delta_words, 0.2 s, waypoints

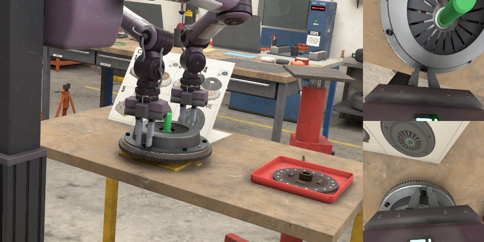R 55 423 1621, 0 100 0, 96 0 -29, 20. L -69 424 1414, 0 100 0, 96 0 -29, 20. Base. Camera 1296, 2 24 97, 100 -9 0

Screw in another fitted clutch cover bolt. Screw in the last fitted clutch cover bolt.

R left 1 ccw 21 close 20 L right 2 up 1 ccw 22 close 20 B500500500
